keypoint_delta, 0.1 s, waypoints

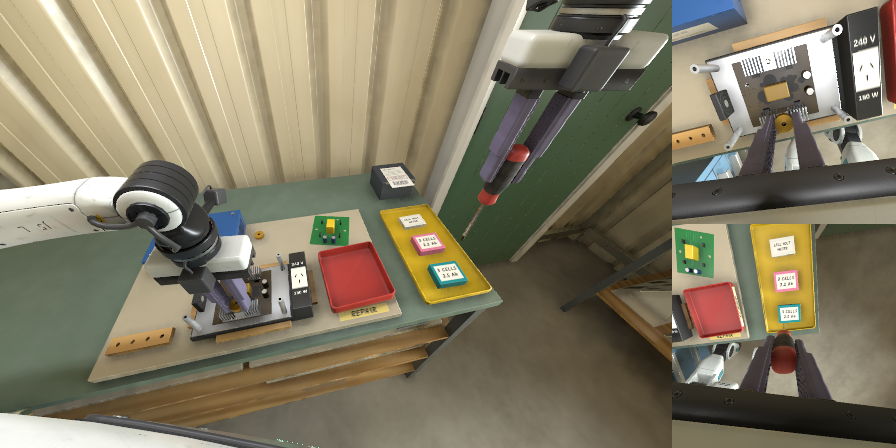R 257 189 302, 0 100 0, 100 0 -6, 29. L -192 411 195, 0 100 0, 99 0 11, 24. Base. Head 8 45. Camera 498, 0 71 71, 100 0 0

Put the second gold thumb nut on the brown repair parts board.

R500499500528501498471501501 L500500500474501504525501498 B500500500
